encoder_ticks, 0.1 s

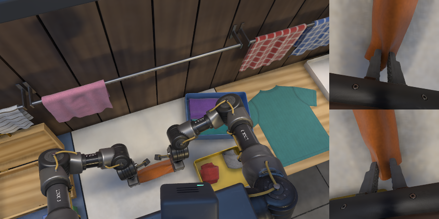R joints 64 16 -111 106 -64 -32 86, 343 -101 72, 0 7 -100, 100 0 0, 22. L joints 61 16 -111 104 -63 -33 84, 341 98 57, 0 -7 -100, -100 -1 0, 13. Torso joints 882. Camera 109 27 1284, 39 -13 -91, -31 -95 0
2772,2234,782,3259,1315,1682,3030,22,2747,2229,784,3229,1329,1668,3007,13,882

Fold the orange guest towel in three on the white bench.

2772,2234,782,3258,1316,1682,3029,36,2746,2229,784,3226,1331,1669,3004,7,882
